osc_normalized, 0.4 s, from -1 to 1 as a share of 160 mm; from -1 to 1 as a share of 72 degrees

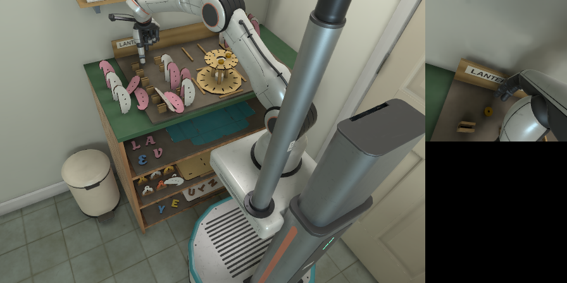R 819 175 928, -12 5 -99, 92 -37 -13, 116, tips 22 -1 176, 34 135 178, 9 138 178, -14 56 93, -30 55 84. Base. Camera -336 526 1699, 55 -37 -75, -49 -87 7

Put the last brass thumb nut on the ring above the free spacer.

[0.096, -0.031, -0.066, -0.030, -0.072, -0.034, -0.15, 0.000, 0.110, 0.000, 0.000, -0.090, 0.000, -0.001, -0.110, 0.002, 0.000, 0.000, 0.000, 0.000, 0.000, 0.000, 0.000, 0.000, 0.000]
